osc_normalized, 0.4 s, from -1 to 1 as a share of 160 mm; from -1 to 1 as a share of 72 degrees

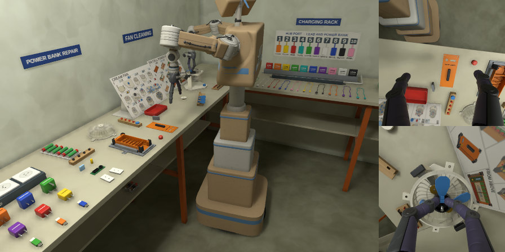R 469 -460 1009, 4 3 -100, 80 -60 1, 7, tips 0 -12 146, 0 12 147. L 315 277 1049, 1 0 -100, 0 100 0, 126, tips 0 75 146, 0 -74 147. Base. Camera -251 1601 1587, 31 -84 -46, -94 -33 -4

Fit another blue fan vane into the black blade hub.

[0.000, 0.000, 0.000, 0.000, 0.000, 0.000, 0.85, 0.000, -0.055, 0.019, 0.000, 0.072, 0.024, 0.000, 0.000, 0.000, 0.000, 0.000, 0.000, -1.00, 0.000, 0.000, 0.000, 0.000, 0.000, 0.000, 0.000, 0.000, 0.000]
